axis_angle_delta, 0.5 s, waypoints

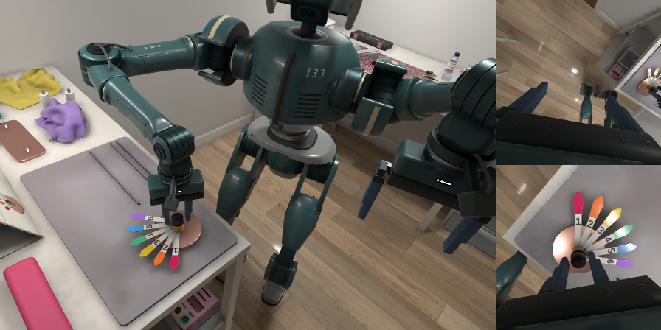R 430 -107 65, 0 0 -100, 68 -73 -1, 36. L 454 305 322, 0 0 -100, 0 -100 0, 110. Base. Camera 840 193 664, -72 -26 -65, -43 90 12

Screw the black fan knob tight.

right position: 0.0 0.0 0.0; rotation: -0.02 0.01 1.00 2.7; gripper: 0.2
left position: 0.0 0.0 0.0
